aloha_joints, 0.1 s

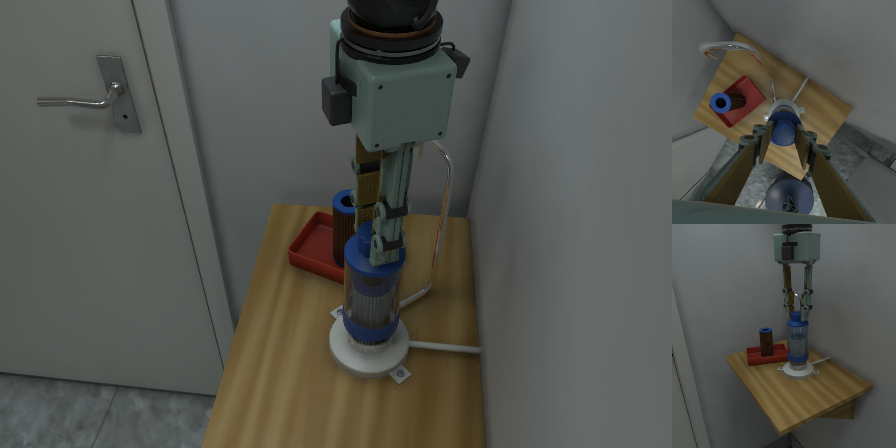R joints -37 49 68 0 63 -168, 799 574 232, 0 0 -100, 42 -91 0, 43. Torso joints 143. Camera 812 83 711, -9 72 -69, 99 12 0
[-0.640, 0.856, 1.184, 0.004, 1.103, -2.933, 0.24, 0.143]

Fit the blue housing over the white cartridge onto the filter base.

[-0.640, 0.865, 1.204, 0.004, 1.070, -2.933, 0.18, 0.143]
